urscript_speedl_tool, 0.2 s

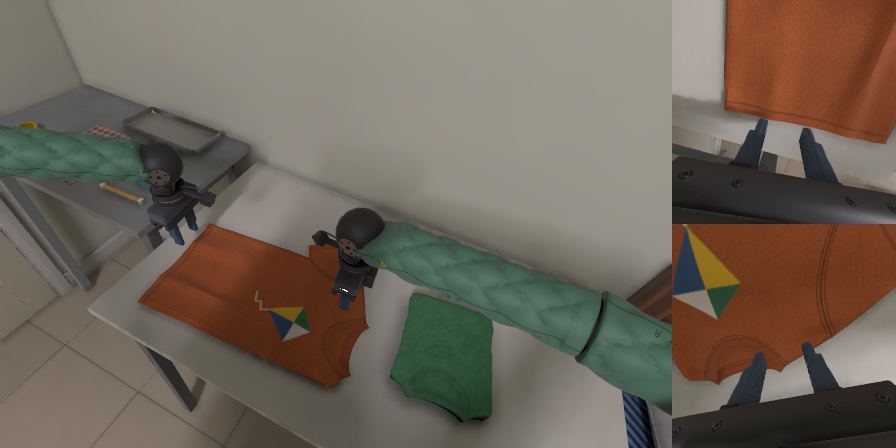R 85 640 412, 2 100 4, 37 -4 93, 45. L -307 640 564, 2 100 4, -37 5 -93, 40. Base. Camera 711, 6 71 70, 100 -9 0

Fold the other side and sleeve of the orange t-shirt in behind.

speedl(in_tool([0.002, 0.055, 0.059, 0.12, -0.03, 0.00]), a=5) # right
rq_move(151) # right
speedl(in_tool([0.003, -0.048, 0.058, -0.11, 0.03, 0.00]), a=5) # left
rq_move(162) # left
set_base([0.000, 0.000, 0.00])
